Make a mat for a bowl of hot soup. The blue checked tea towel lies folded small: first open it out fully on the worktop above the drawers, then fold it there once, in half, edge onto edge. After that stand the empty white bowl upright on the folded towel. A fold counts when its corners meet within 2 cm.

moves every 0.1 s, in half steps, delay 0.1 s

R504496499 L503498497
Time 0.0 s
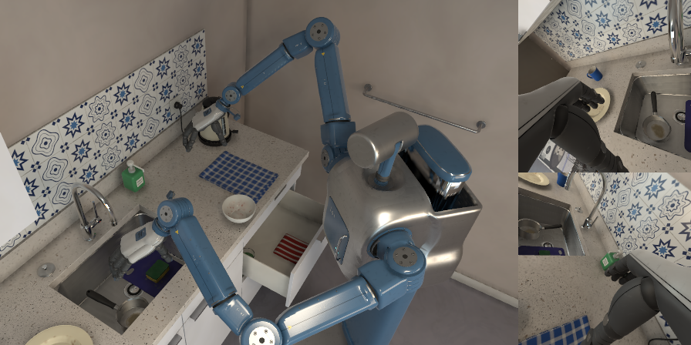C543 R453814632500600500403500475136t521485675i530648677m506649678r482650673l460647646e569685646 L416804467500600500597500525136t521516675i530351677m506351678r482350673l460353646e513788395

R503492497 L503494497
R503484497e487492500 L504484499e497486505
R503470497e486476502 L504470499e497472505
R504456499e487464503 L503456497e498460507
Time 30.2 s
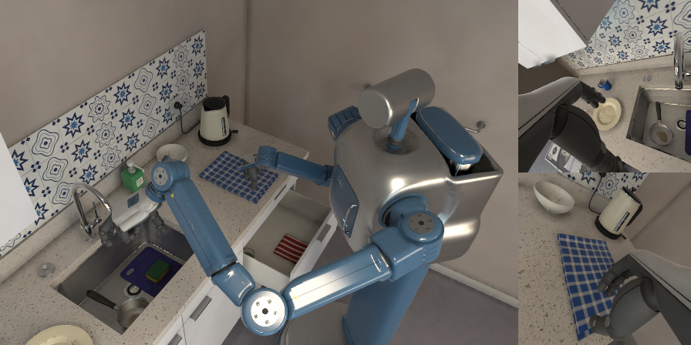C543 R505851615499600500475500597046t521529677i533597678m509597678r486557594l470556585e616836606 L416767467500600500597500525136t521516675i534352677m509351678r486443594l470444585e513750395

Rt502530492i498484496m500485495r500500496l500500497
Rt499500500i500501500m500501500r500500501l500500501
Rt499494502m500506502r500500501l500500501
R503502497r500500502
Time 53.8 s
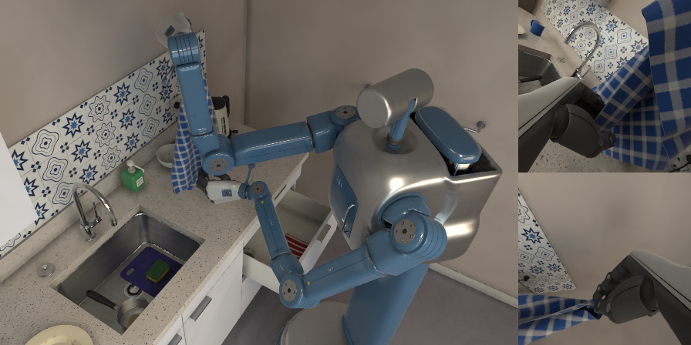C543 R446675593531561573427466559000t523553678i535570678m508567676r485561580l469559572e474750543 L457822595453525584587500549013t521452677i533416678m509420678r486443594l469445585e549823455

Lt500496500i500505500m500505500
Lt500495500i500505500m500505500
Lt500495500i500505500
Lt500495500i500505500m500504500
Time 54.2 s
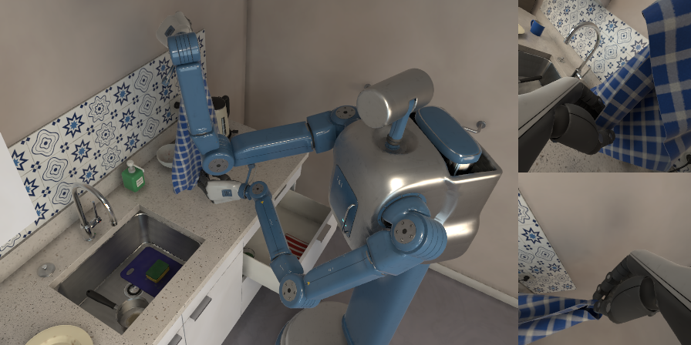C543 R446675593531561573427466559000t523553678i535570678m508567676r485561580l469559572e474750543 L457822595453525584587500549001t522447677i533423678m509426678r486443594l469445585e549823455

Lt500495500i500506500m500505500
Lt500495500i500506500
Lt500494499i500505499
Lt501488496i499506498m499507496r500500499
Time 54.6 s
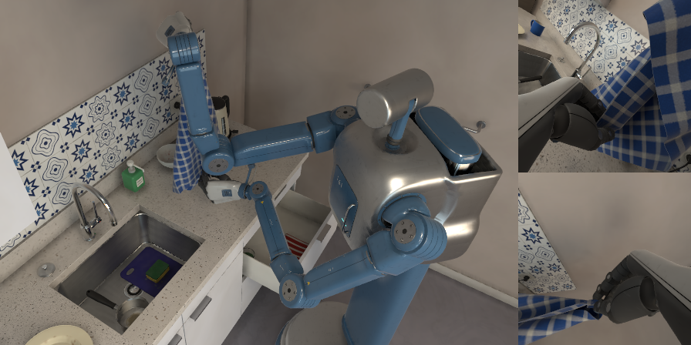C543 R446675593531561573427466559000t523553678i535570678m508567676r485561580l469559572e474750543 L457822595453525584587500549000t522445678i534428679m510428680r486443594l469445585e549823455

Lt503467487i495515494m498516491r500500496l501499497
Lt506450474i492524488m497525484l501499496
Lt507444469i492527486m496527482r500500496
Lr500500496l501499496
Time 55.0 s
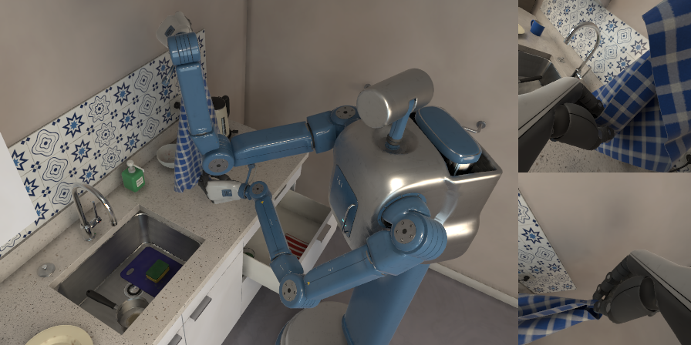C543 R446675593531561573427466559000t523553678i535570678m508567676r485561580l469559572e474750543 L456823595452525584587500549000t521442677i534431677m509429678r486443590l470444581e549823455

Lt508447470i491524488m497527483r500500496
Lr500500496l501499497
Lr499499496l500499497
Li491523488r499499496l500499497
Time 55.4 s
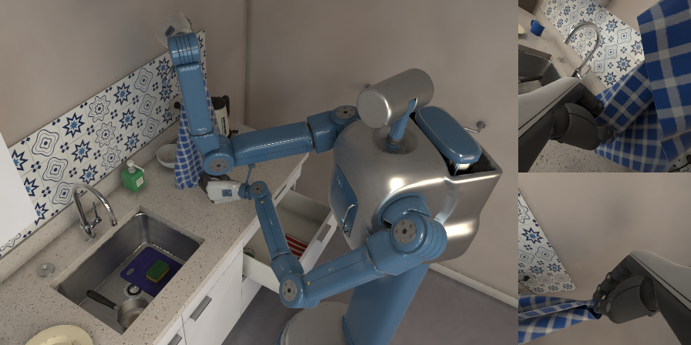C543 R446675593531561573427466559000t523553678i535570678m508567676r485561580l469559572e474750543 L457822595453525584587500549000t520442676i535432677m509429678r486443585l470442577e549823455

Lr500499496l500499497
Lr500499497l500499497
Lr500499497l500499497
Lr499498498
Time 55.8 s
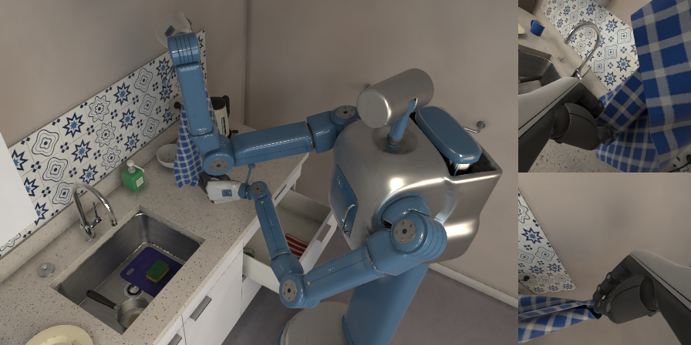C543 R446675593531561573427466559000t523553678i535570678m508567676r485561580l469559572e474750543 L457822595453525584587500549000t520442676i534432677m509429678r486442581l469441573e549823455

hold
Lr499498499
Lr500498499
hold
